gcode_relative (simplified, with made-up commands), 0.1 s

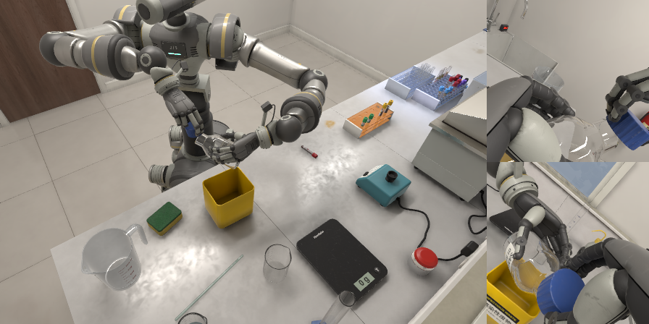R 541 169 290, 6 20 -98, 68 71 19, 39, tips 13 17 104, 20 68 105, 5 69 105, -9 36 47, -18 35 42. L 561 239 262, -25 -93 -28, -97 26 2, 54, tips 7 -3 104, 18 -66 105, 3 -74 105, -10 -74 102, -22 -81 89. Camera 1164 399 857, -67 -9 -74, -16 99 2

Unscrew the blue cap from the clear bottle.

T1 G91 G1 X-6.0 Y0.7 Z-18.3 A-0.6 B0.6 C-3.9 S24.6
T1 M100 (thumb) -0.5 -1.1 0.6
T1 M100 (index) 0.3 2.3 0.5
T1 M100 (middle) 0.1 1.7 0.8
T2 G91 G1 X7.6 Y17.8 Z9.1 A-0.4 B-0.3 C3.8 S0.0
T2 M100 (thumb) -0.2 -1.5 -1.0
T2 M100 (index) -0.3 3.0 -1.0
T2 M100 (middle) -0.6 3.9 0.2
T2 M100 (little) 0.3 2.3 1.4
